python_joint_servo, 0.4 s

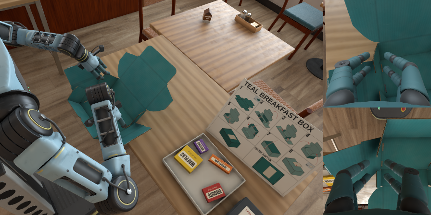R joints 29 47 -55 139 41 -102 -21, 339 -143 124, 21 1 -98, -2 100 0, 30, tips 18 -23 131, 19 23 131, -19 24 131, -19 -23 131. L joints 23 43 -48 131 22 -86 141, 439 133 127, 52 -9 -85, -17 -99 0, 30, tips 18 23 131, 19 -23 131, -19 -23 131, -19 23 131. Torso joints 731. Base. Camera 123 -582 899, 44 41 -80, 78 -61 11
right.servo_j([0.505, 0.825, -0.955, 2.420, 0.719, -1.784, -0.363])
right.gripper.move(0.030)
right.move_thumb(0.018, -0.023, 0.131)
right.move_index(0.019, 0.023, 0.131)
right.move_middle(-0.019, 0.024, 0.131)
right.move_ring(-0.019, -0.023, 0.131)
left.servo_j([0.396, 0.757, -0.842, 2.283, 0.387, -1.502, 2.460])
left.gripper.move(0.030)
left.move_thumb(0.018, 0.023, 0.131)
left.move_index(0.019, -0.023, 0.131)
left.move_middle(-0.019, -0.023, 0.131)
left.move_ring(-0.019, 0.023, 0.131)
torso.move(0.731)
base.move(0.000, 0.000, 0.000)

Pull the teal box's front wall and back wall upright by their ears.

right.servo_j([0.499, 0.814, -0.972, 2.406, 0.698, -1.774, -0.362])
left.servo_j([0.382, 0.765, -0.845, 2.268, 0.377, -1.474, 2.457])
left.gripper.move(0.029)
left.move_thumb(0.018, 0.023, 0.132)
left.move_ring(-0.019, 0.024, 0.131)
